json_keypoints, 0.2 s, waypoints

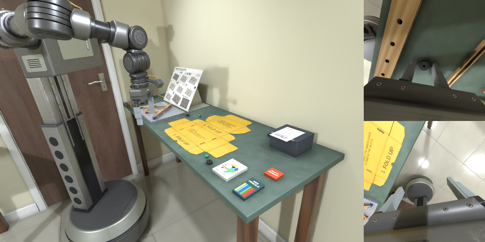R 552 -211 1000, 0 0 -100, 0 -100 0, 110. L 132 568 816, 0 0 -100, 53 85 0, 40. Base. Camera 890 -866 1261, -26 89 -38, 97 24 -10
{"right": {"points": [552.6, -211.5, 1119.7, 552.5, -146.5, 999.7, 552.5, -276.5, 999.7]}, "left": {"points": [131.9, 567.5, 936.3, 147.9, 593.0, 816.3, 116.1, 542.2, 816.2]}, "base": [0.0, 0.0, 0.000]}

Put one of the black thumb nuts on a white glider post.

{"right": {"points": [552.2, -211.8, 1119.8, 552.3, -146.8, 999.8, 552.2, -276.8, 999.8]}, "left": {"points": [132.1, 566.3, 933.8, 148.2, 591.9, 813.9, 116.5, 541.2, 813.8]}}
